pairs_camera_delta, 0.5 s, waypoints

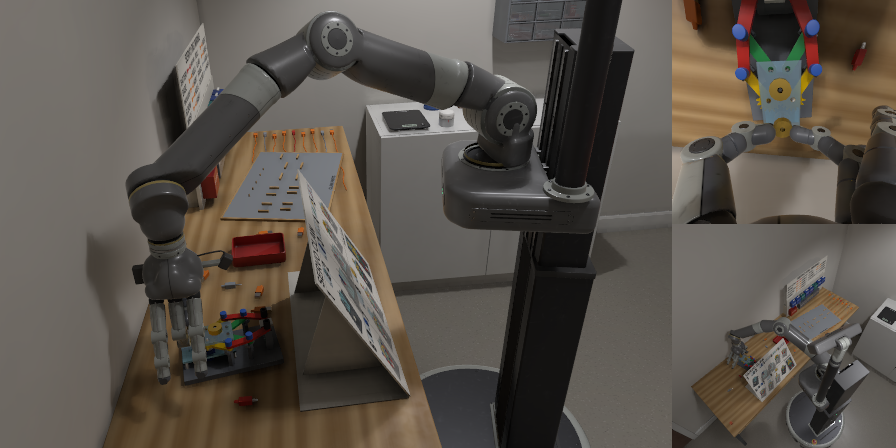R -275 199 1025, 4 88 47, 18 45 -87, 17, tips 0 -23 158, 30 116 164, 0 17 160, -30 113 166. Base. Camera 1611, -4 -87 -50

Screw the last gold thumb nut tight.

position x=-1 y=+0 z=+0 rotation rx=+1.6 ry=+37.8 rz=+21.5 grip=-15 thumb thumb_x=+0 thumb_y=+1 thumb_z=-1 index index_x=+0 index_y=-6 index_z=+4 middle middle_x=+0 middle_y=-2 middle_z=-1 ring ring_x=+0 ring_y=-4 ring_z=+3 | base forward=+0 left=+0 turn_left=+0.0
